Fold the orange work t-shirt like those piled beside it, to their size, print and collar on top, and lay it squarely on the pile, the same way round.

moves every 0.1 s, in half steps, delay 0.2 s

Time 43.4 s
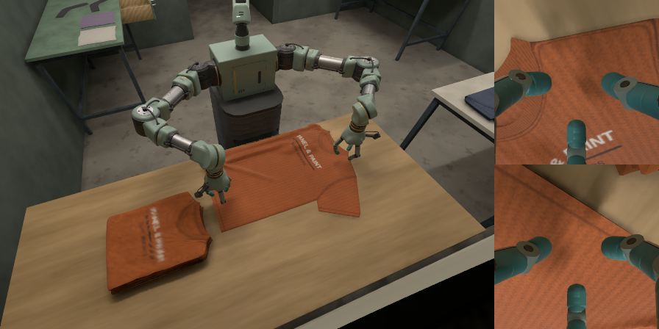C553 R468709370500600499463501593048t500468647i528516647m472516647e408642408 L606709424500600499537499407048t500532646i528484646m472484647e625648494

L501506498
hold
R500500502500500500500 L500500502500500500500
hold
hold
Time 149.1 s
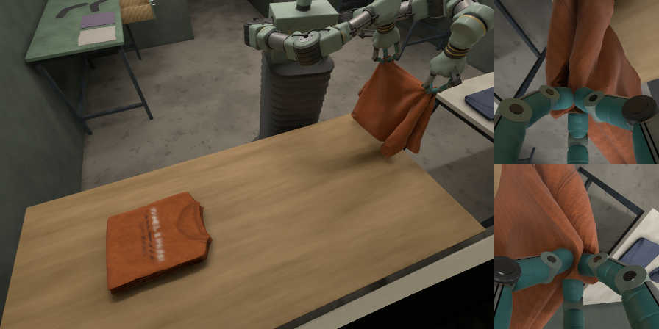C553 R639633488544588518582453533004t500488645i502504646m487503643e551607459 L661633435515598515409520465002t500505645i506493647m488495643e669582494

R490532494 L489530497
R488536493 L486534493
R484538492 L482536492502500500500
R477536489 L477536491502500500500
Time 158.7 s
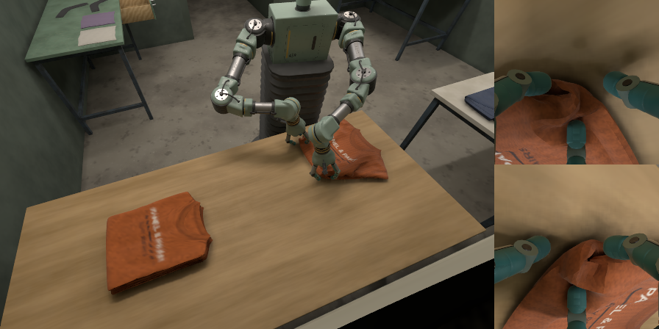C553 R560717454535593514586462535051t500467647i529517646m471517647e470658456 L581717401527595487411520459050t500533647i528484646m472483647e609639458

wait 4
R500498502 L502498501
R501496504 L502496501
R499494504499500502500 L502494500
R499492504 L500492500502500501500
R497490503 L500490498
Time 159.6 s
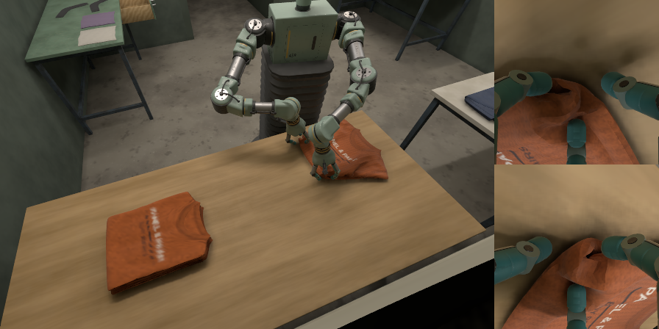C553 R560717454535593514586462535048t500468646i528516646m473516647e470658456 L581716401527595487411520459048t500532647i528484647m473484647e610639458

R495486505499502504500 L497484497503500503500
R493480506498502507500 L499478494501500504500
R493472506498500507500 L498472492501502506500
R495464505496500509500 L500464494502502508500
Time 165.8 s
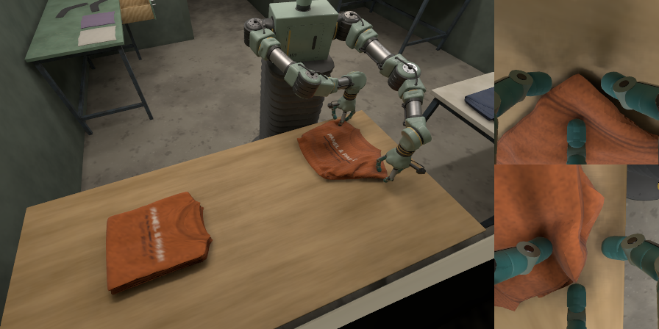C553 R618719491502600501528499596047t500469646i528516646m472516647e556644462 L648717402500600500464500407048t500532647i527484647m473484647e654642470

hold
Rt500498501
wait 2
Rt500503500i497499500m504498500 Lt500495500i496503500m504503500
Rt500505500i496498500 Lt500494500i495503500m505503500
Rm504497500 Lt500494500i495503500m505503500
Rt500505500i496498500m504497500 Lt500494500i495503500m505503500
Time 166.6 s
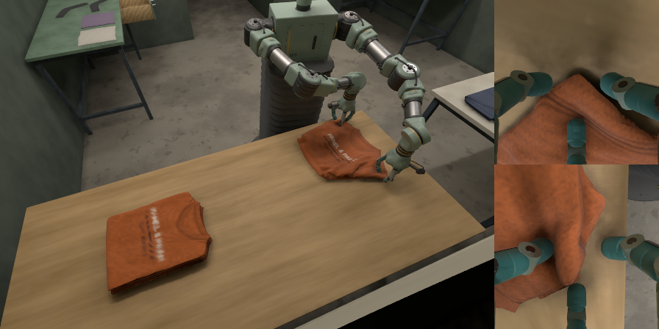C553 R618719491502600500528499596044t500471646i527515646m474515647e556644462 L648718402500600500464500407044t500529647i526485647m474485647e654642470

Rt500505500m504497500 Lt500494500i495503500m505503500
Rt500505500i497498500m505498500 Lt500494500i495503500m505503500
Rt500505500i497498501m505498500 Lt500494500i495503500m506503500
Rt500505500i497498501m505498500 Lt500494500i495503500m506503500
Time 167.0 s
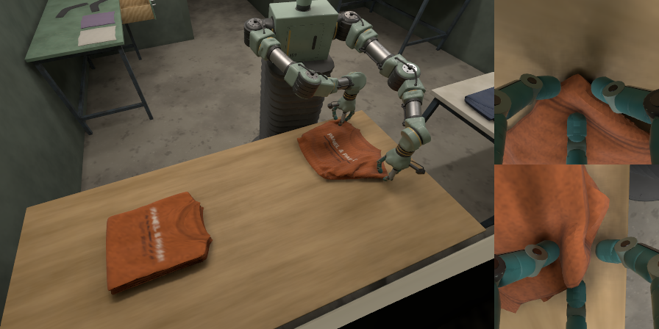C553 R618719491502600500528499596034t500476647i523513646m478512647e556644462 L648718402500600500464500407029t500522647i520489647m480489647e654642470

Rt500505500i496498500m505497500 Lt500494499i495503499m506503499
Rt500506500i495497500m505497500 Lt500494499i495503499m506503499
Rt500506500i495497500m505497500 Lt500494500i495503500m505503500
Rt500506500i495497500m505497500 Li496502500m505503500
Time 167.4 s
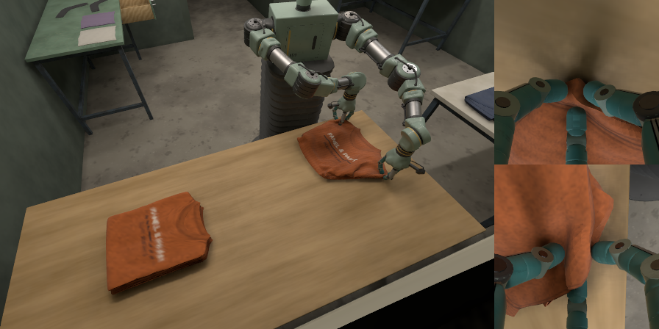C553 R618719491502600500528499596025t500480647i519511647m484510647e556644462 L648718402500600500464500407016t500515647i515492647m486492647e654642470

Rt500506500i495497500m505496500 Lt500495500i496502500m505503500
Rt500507499i495497499m505496499 Lt500494500i495503500m505503500
Rt500502499i495497500m506496499 Li495503500m505503500
Ri495497500m506496499 Lt500493499i495504499m506504499
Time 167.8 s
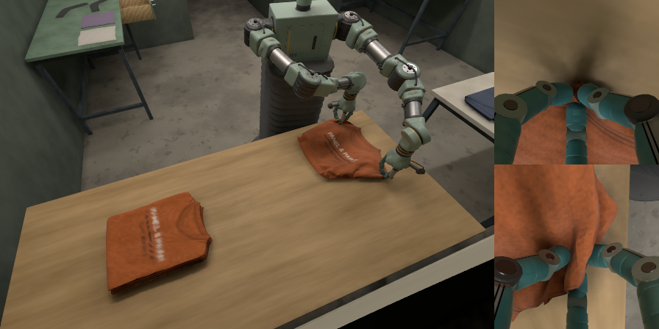C553 R618719491502600500528499596013t500486648i514508647m488507648e556644462 L648718402500600500464500407006t500510647i510494647m491494647e654642470

Ri495497500m506496499 Lt500497498i493505498m508505498
Ri494497500m506496499 Li493505498m504503498
Ri494497499m507496498 Lt500489495i490507494m511508493
Ri493497499m505496499 Lt500477488i477514483m525515481
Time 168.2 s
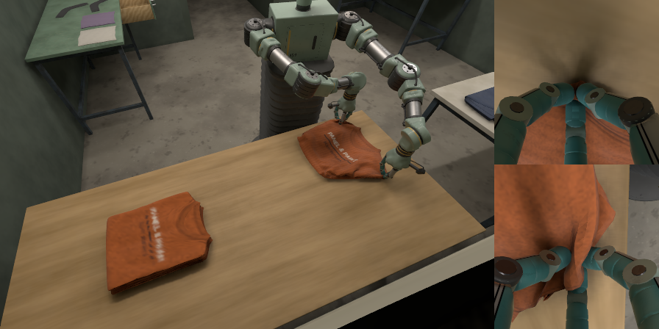C553 R618719491502600500528499596007t500486647i509505648m492505648e556644462 L648718402500600500464500407003t500509649i509494649m492495649e654642470

Rm503498498 Lt500468479i467520469m535521467
Rt500512494i483491489m518490488 Lt500466476i464522464m538523462
Rt500523487i470484476m531483475
Rt500530480i463480463m539479462
Ri464480464m538480463
hold
Ri464480465m537480464
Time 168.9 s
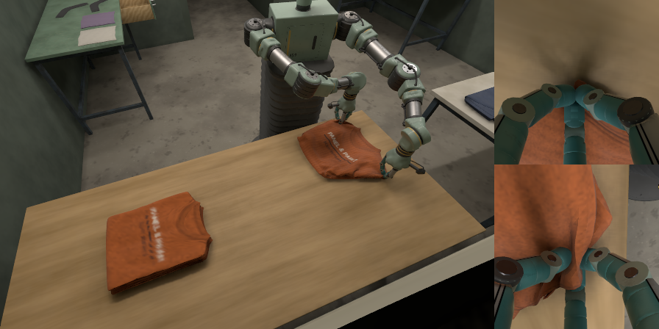C553 R618719491502600501528499596002t500488646i507503648m493502648e556644462 L648718402500600500464500407001t500507648i507495648m493494648e654642470

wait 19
Lm537524463
hold
hold
hold
hold
hold
R496492501 L494492501i465521465
R494484500500502500500 L492484500
R489472497500502498500 L487474499
R484466496501502498500 L484468500501500498500
R482462494 L481464499
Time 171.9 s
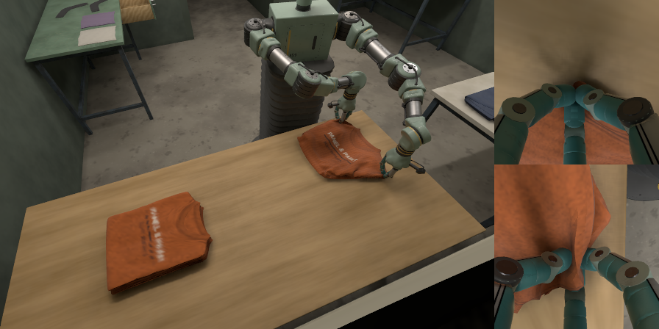C553 R618718491502600501529499596001t500488646i507503648m493502648e555643462 L647716401500600499464499407000t500507648i507495648m493494649e655642470

R480460495501500496500 L477460498
R476458494501500496500 L474460496
R473458492501500496500 L470460495498500499500
R471458491501500496500 L469460493496500499500
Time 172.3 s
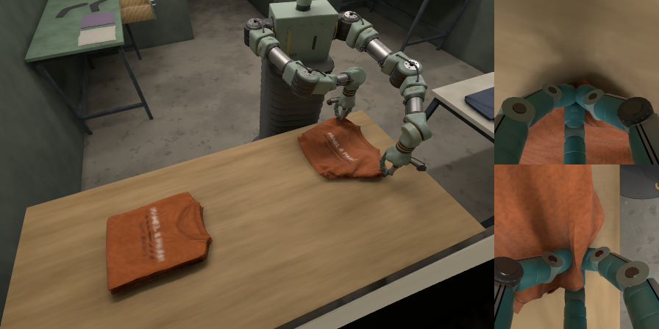C553 R616712490503600501529498596001t500488646i507503648m493502648e553640459 L644711401501600500464500407000t500507648i507496648m493494649e654639469

R471460491 L467460494496500499500
R469462491501500498500 L467464494496500499500
R471466491503500497500 L470466495496500499500
R471472491 L472472495495500497500
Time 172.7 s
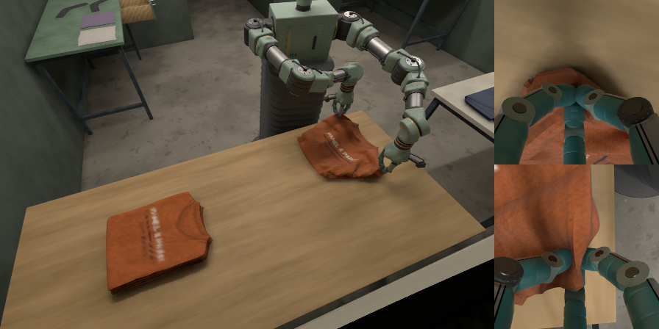C553 R612705488506600502529497596001t500488646i507503648m493502648e548636456 L640705400501600498464499407000t500507648i507496648m493493649e654635469

R475476492501500498500 L476476496495500497500
R482484494 L481484497496500499500
R489492499500500498500 L490492500
hold
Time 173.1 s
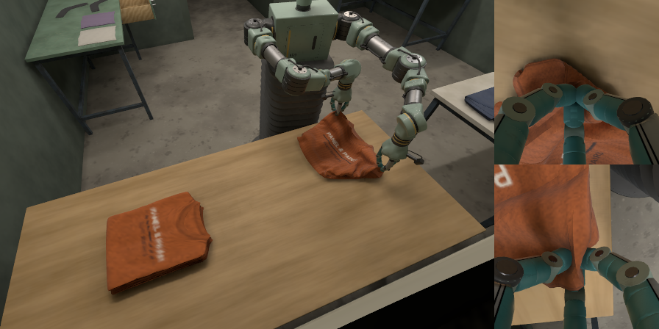C553 R607701487507600503529495596001t500488646i507503648m493502648e543633453 L636700398502600496464497407000t500507648i507496647m494493649e653632468

hold
hold
hold
hold
Li465520466
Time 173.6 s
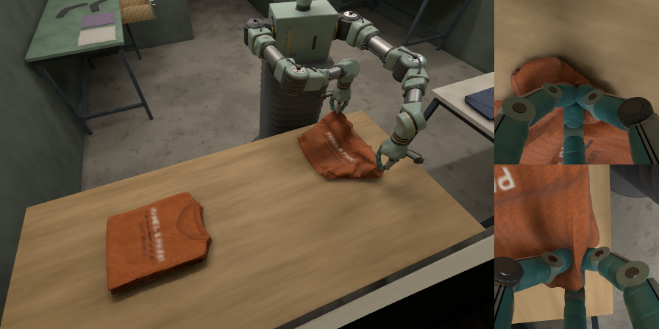C553 R607700486508600503529495596001t500488646i507503648m493502648e541632452 L635700398502600495464496407000t500507648i507497647m494493649e654632468

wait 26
R494494500 L494496500
R487488497500500498500 L489492499498500499500
R480482493501500498500 L485488498
R475478492 L481484497
R470472489501500498500 L476480496498500499500
R467468490501500496500 L474478494496500499500
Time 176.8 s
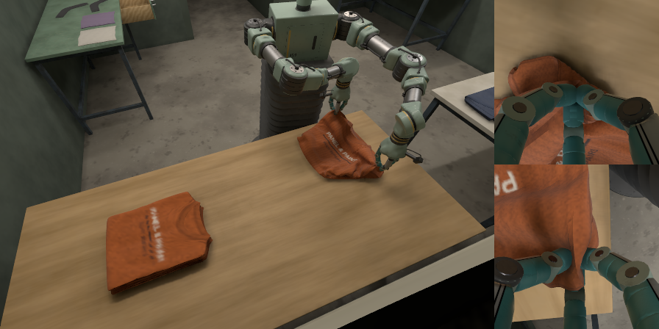C553 R605698486509600503529494596001t500488646i507503648m493502648e539632451 L634699398503600494464496407000t500507648i507497647m494493649e653631468

R462464487501500496500 L471474493495500497500
R459460485503500495500 L467472492495500497500
R455458485503500495500 L463468491495500497500
R452456483503500495500 L460466489493500498500
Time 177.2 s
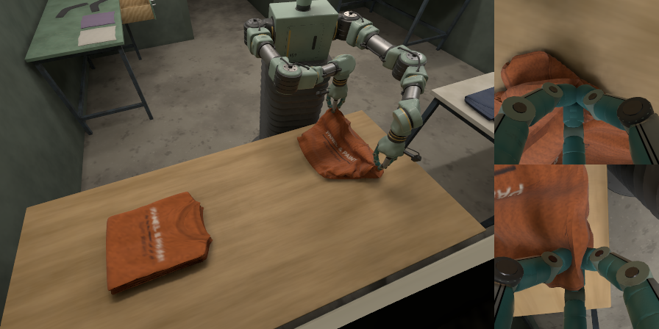C553 R600693484511599504529493595001t500488646i507503648m493502648e534629449 L630695396503600492464494407000t500507648i507497647m494493649e652629467

R451454484503500495500 L460464487493500498500
R450452482503500495500 L458462488493500498500e474486488
R448450482503498495500 L455460486493500498500e470486487
R446450481503498495500 L453458487493500498500
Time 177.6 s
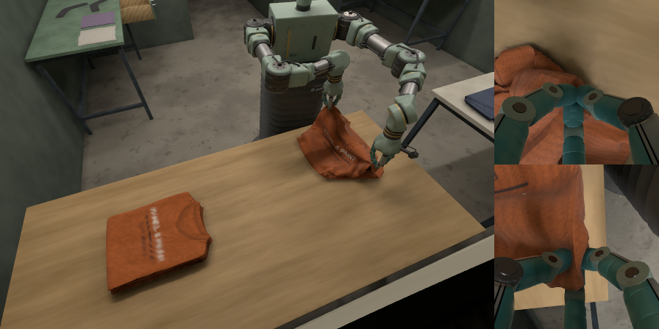C553 R593686481514599506529491595001t500488646i507503648m494502648e524625446 L624690394505599489464492407000t500507648i507497647m494493649e649626466

R446450481500500494500 L451456487491500498500
R446450481503500495500 L449454486491500498500
R446450481502500493500 L451454485491500496500
R446450481 L451454485493500496500
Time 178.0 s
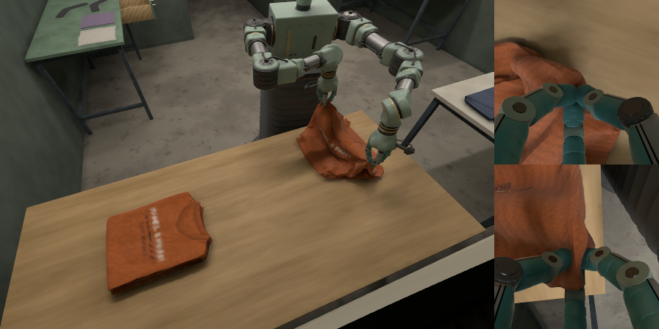C553 R585678477517598507528489595001t500488646i507503648m494502648e513621444 L617683392506599486464489407000t500507648i507497647m494493649e645623464

R446452481503500495500 L451454485493500496500
R448454482503500495500 L449452486491500496500
R450456482503500495500 L451454487491500498500
R452458483501500496500 L451454487491500498500
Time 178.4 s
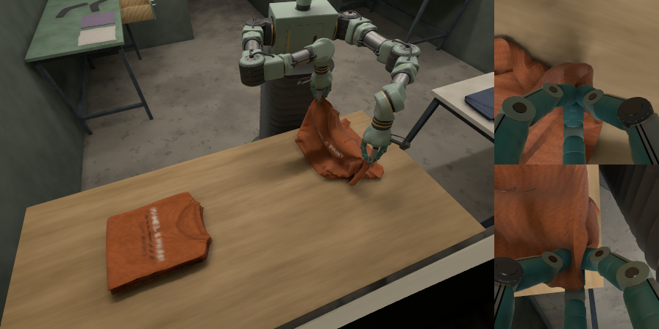C553 R577670474519598508528486595001t500488646i507503648m494502648e502617444 L610676389508598481464486408000t500507648i507497647m494493649e639619462

R452458483501500496500 L453456487493500498500
R455460485501500496500 L453456487493500496500
R459464485501500496500 L458458488493500496500
R462468487501500496500 L460462489493500498500
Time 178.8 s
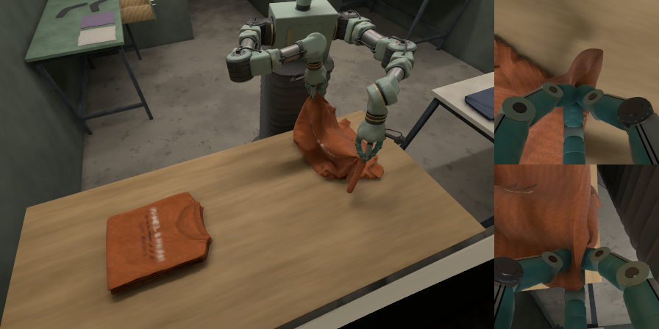C553 R569663471522597509527485595001t500488646i507503648m494502648e491614445 L602669386509597477464482409000t500507648i507497647m494493648e633615461

R467472490501500496500 L465466490493500498500
R471474491 L469470491493500498500
R475478492501500498500 L474474494
R480482493 L480478495496500499500
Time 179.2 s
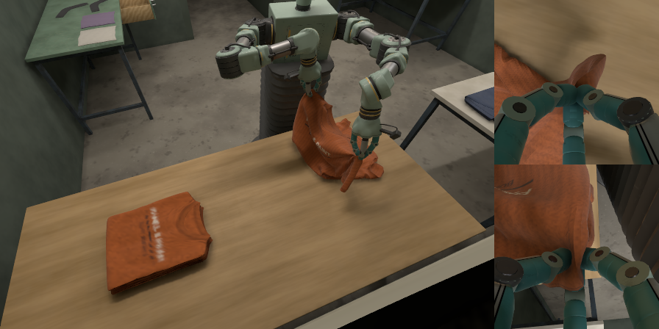C553 R563658469525596510527483595001t500488646i507503647m494502648e482612447 L596663384511596474463480409000t500507648i507497647m494493648e626611460

R487488497 L485486498
L492492500
hold
hold
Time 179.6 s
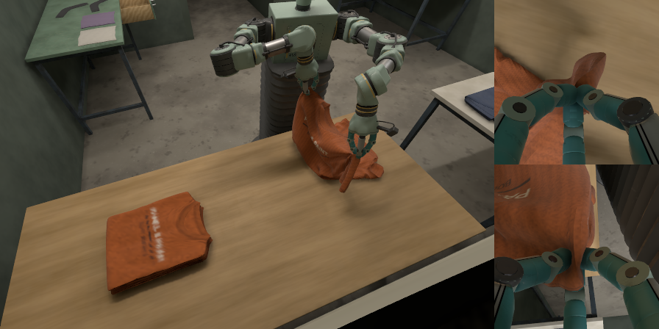C553 R560655467526596510527483595001t500488646i507503648m494502648e478611449 L593659383512595472463478410000t500507648i507497647m494493648e622609460

L501500504
hold
hold
hold
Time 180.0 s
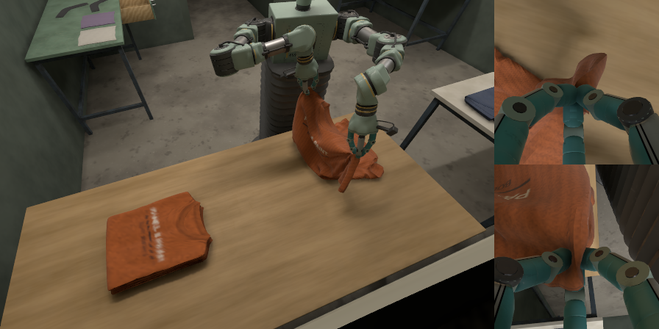C553 R560655467525596510527483595001t500488646i507503648m494502648e478610449 L592659383512595472463478410000t500507648i507497647m494493648e622609460

hold
hold
hold
hold
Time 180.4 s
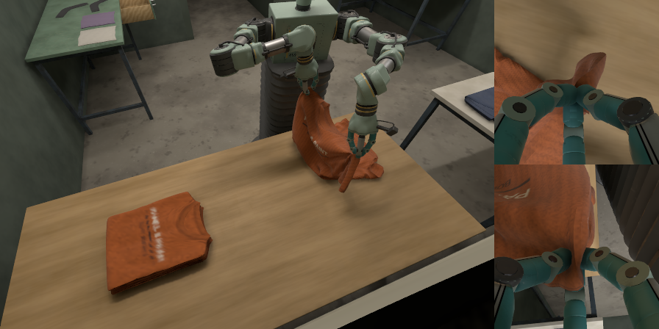C553 R560655467525596510527483595001t500488646i507503648m494502648e478610449 L593659383512595472463478410000t500507648i507497647m494493648e622609460

hold
hold
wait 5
R503502503 L503500503 B500499500
L505500505 B501498500
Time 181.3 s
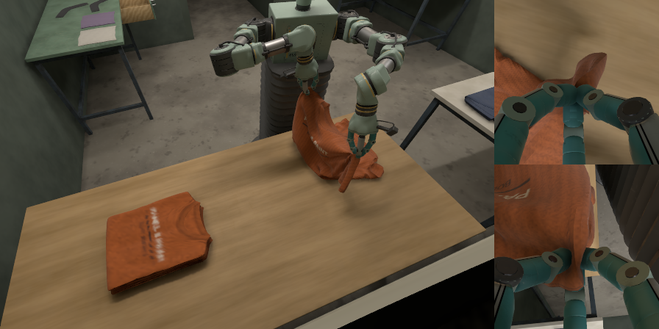C553 R560655467525596510527483595001t500488646i507503648m494502648e478610449 L593659383512595472463478410000t500507648i507497647m494493648e622609460

R505502505 L507500504 B501497500
R507500504 L507500504 B501496500
R510500506 L510500506 B501496500
R512500507500500498500 L513500509 B501495500
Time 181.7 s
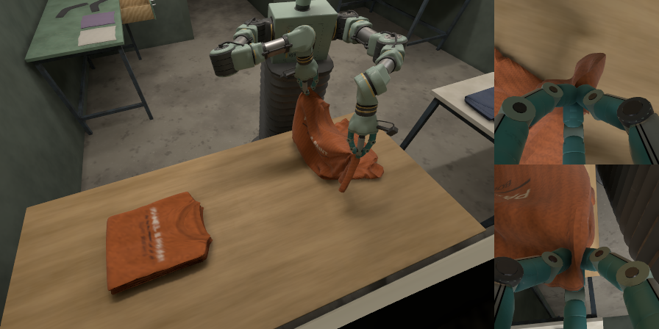C553 R560655467525596510527483595001t500488646i507503648m494502648e477610448 L592659383512595472463478410000t500507648i507497647m494493648e622609459

R515500509 L515500509 B501494500
R517500510 L517500510 B502493500
R517500510 L517500510 B502493500
R521502509 L519500512 B502492500
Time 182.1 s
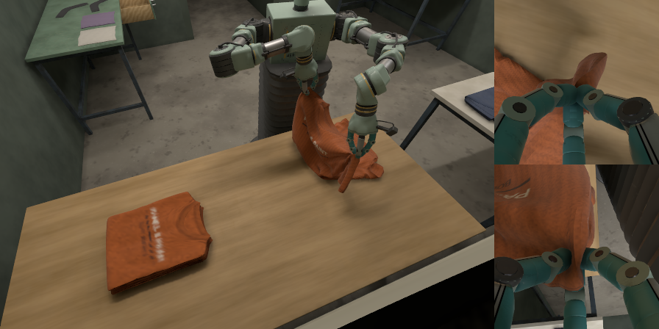C553 R560655467526596510527482595001t500488646i507503648m494502648e477611447 L592659383512595472463478410000t500507648i507497647m494493648e622609459

R523502511 L522500513 B503491500
R524500513 L524500513 B503491500
R524500513 L526502512 B503490500
R526500514 L528502514 B503489500
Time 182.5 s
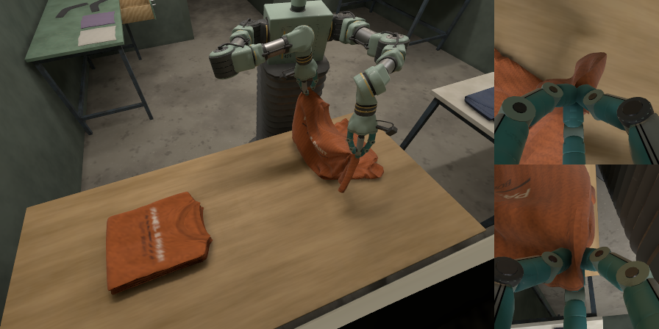C553 R560655467526596510527482595001t500488646i507503648m494502648e477610445 L592659383512595472463478410000t500507648i507497647m494493648e623609458

R529500516 L529500516 B503489500
R531502515 L529500516 B503488500
R533500516 L533500516 B503487500
R533500516 L533500516 B504487500
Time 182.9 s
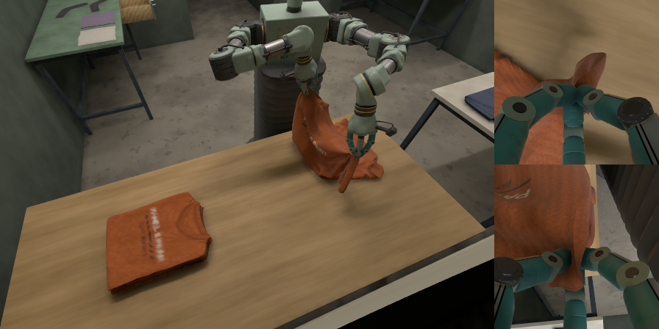C553 R559655467526596510527482595001t500488646i507503648m494502648e478610442 L592659382512595472463478410000t500507648i507497647m494493648e624608458

R533500516 L533500516 B504487500
R535502516 L535500516 B504486500
R537502517 L537500517 B504485500
R535500518 L538498519 B504485500
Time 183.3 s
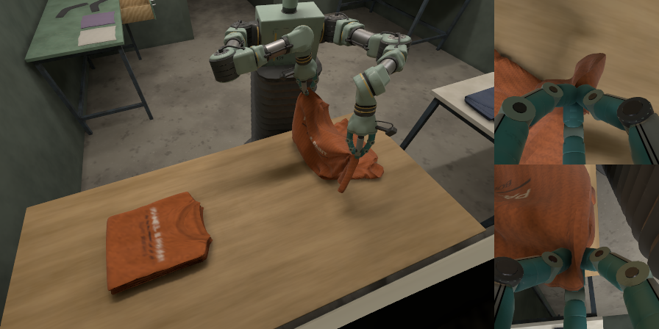C553 R559655467526596510527482595001t500488646i507503648m493502648e478610439 L592659382512595472463478410000t500507648i507497647m494493648e624608457

R538500519 L538500519 B504485500
R540500519 L540500519 B504485500
R542502520 L542500518 B504484500
R542502520 L542500520 B505484500
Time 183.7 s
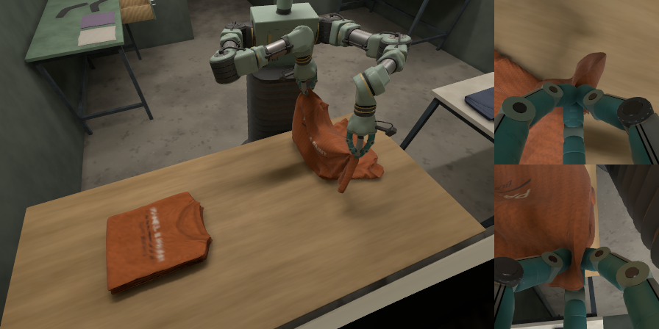C553 R559655467526596510527482595001t500488646i507503648m493502648e479609436 L591659382512595472463478410000t500507648i507497647m494493648e624608457

R540500521 L540500521 B505483500
R542500518 L542500520e537510517 B505483500
R542500520 L542500520 B504483500
R542500520 L542500520 B504483500
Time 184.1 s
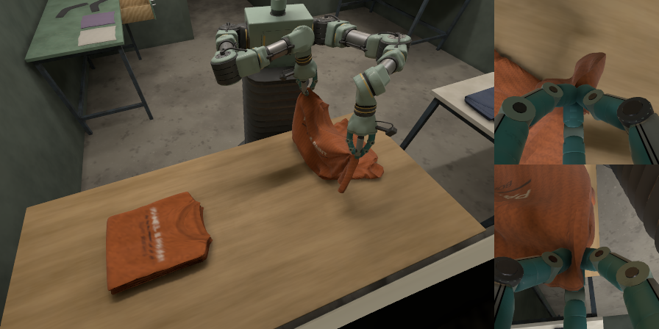C553 R559655466526596511527482595001t500488646i507503648m493502648e480609433 L591659382512595472463478410000t500507648i507497647m494493648e624608457

R543500522 L544500520 B505483500
R543500522 L542500520 B505483500
R544502518 L544500520 B505483500
R542502520 L543500522 B505483500
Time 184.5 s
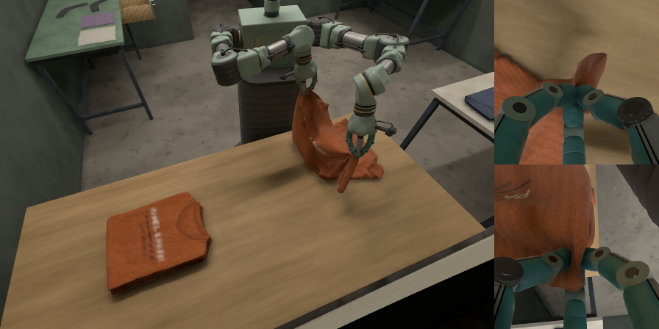C553 R559655467526596510527483595001t500489646i507503648m493502648e481608431 L591659382512595472463478410000t500507648i507497647m494493648e623609457

R543500522 L545498522 B505483500
R543500522 L542500520 B504483500
R542500520 L542500520 B504483500
R542500520 L542500520 B504483500
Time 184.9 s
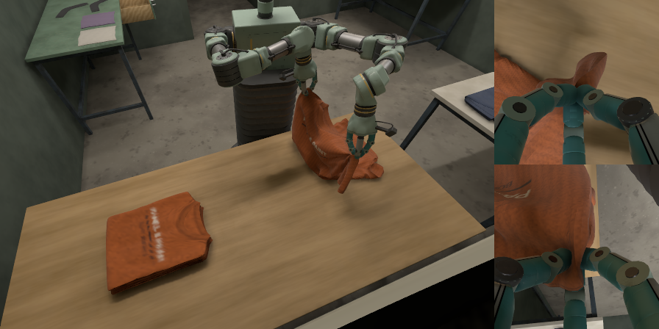C553 R559655466526596510527482595001t500489646i507503648m493502648e481608430 L591659382512595472463478410000t500507648i507497647m494493648e621609458

R542500518 L540500521 B505484500
R540500519 L540500519 B505484500
R540502519 L540500519 B505484500
R538502519 L540500519 B504484500
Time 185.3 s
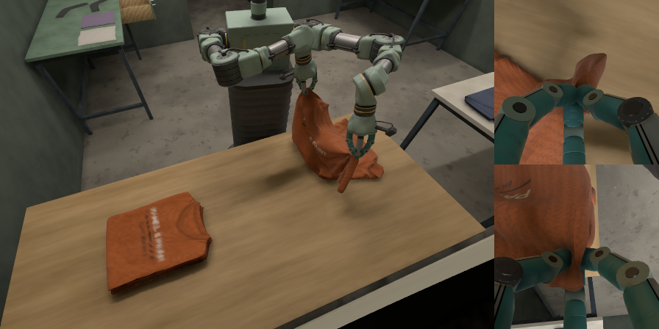C553 R559655466526596510527483595001t500489646i507503648m493502648e482607429 L591659382512595472463478410000t500507648i507497647m494493648e620609459

R538500519 L538500519 B504485500
R538500519 L538500519 B504486500
R538500519 L535500518 B504486500
R535502518 L535502518 B504486500
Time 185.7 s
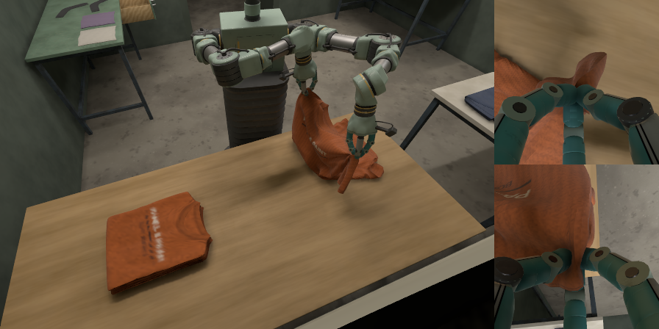C553 R559655466526596510527482595001t500489646i507503648m493502648e482607429 L591659382512595472463478410000t500507648i507497647m494493648e618610460

R531500517 L533500516 B504486500
R531500515 L531500517 B503487500
R531500515 L531500515 B503488500
R529500516 L531500515 B503488500
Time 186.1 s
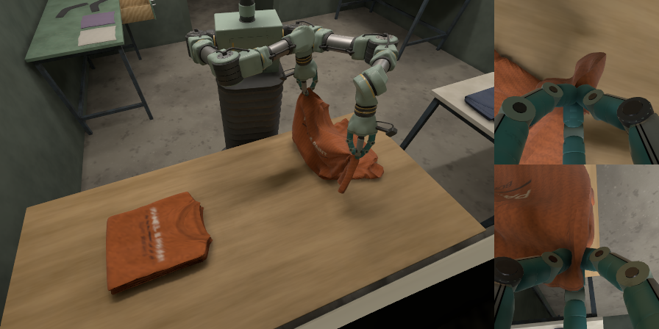C553 R559655466526596510527482595001t500489646i507503648m493502648e482607429 L592659382512595472463478410000t500507648i507497647m494493648e615610461

R529500516 L530500513 B503489500
R524500515 L526500512 B503490500
R524500513 L524498513 B503490500
R524502513 L524500513 B503490500
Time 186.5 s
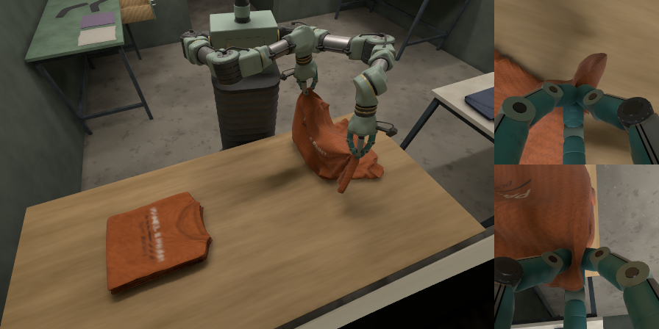C553 R559655467526596510527482595001t500489646i507503648m493502648e482606430 L592659382512595472463478410000t500507648i507497647m494493648e613610463

R519500512 L519498512 B502491500
R517500510 L517498512 B502492500
R517500510 L517500512 B502493500
R517500510 L515500511 B502494500
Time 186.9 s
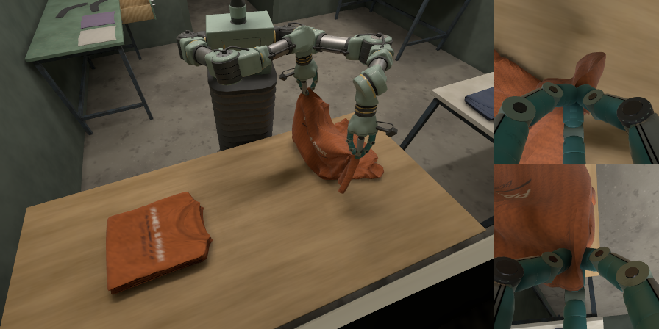C553 R559655466526596510527482595001t500489646i507503648m493502648e481606430 L592659382512595472463478410000t500507648i507497647m494493648e611611463

R514500507 L512500507 B502495500
R510500508 L510500508 B501495500
R508500508 L510498506 B501496500
R506500507 L508498506 B501497500
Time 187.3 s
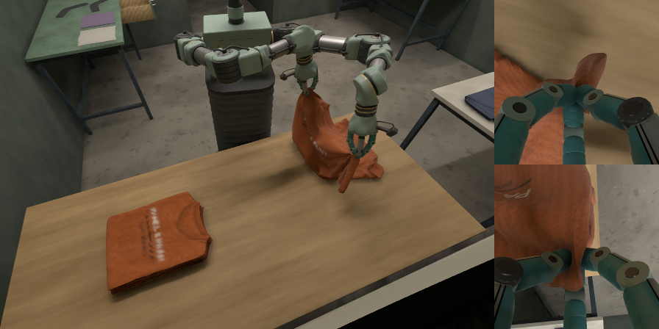C553 R560655466526596510527482595001t500489646i507503648m493502648e481606431 L592659382512595472463478410000t500507648i507497647m494493648e610611464

R505500505 L505498505 B501498500
R505502503 B500498500
L501500504
hold
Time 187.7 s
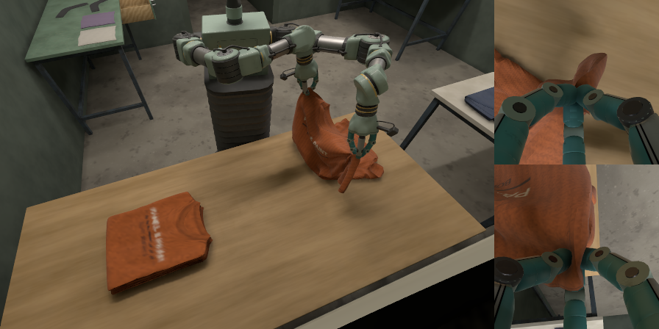C553 R560655467526596510527482595001t500489646i507503648m493502648e481606431 L593659382512595472463478410000t500507648i507497647m494493648e610611464

hold
hold
hold
hold
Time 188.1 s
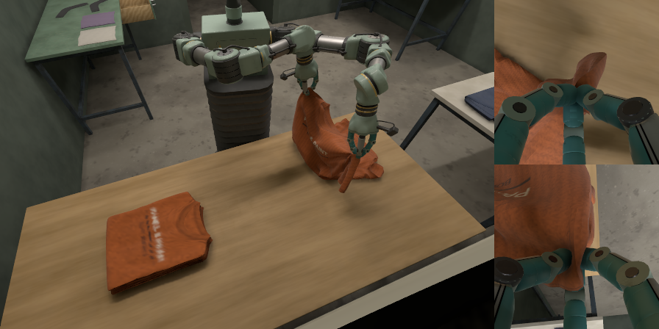C553 R560655467526596510527483595001t500489646i507503648m493502648e482606432 L593659383512595472463478410000t500507648i507497647m494493648e610611465

hold
hold
hold
hold
hold
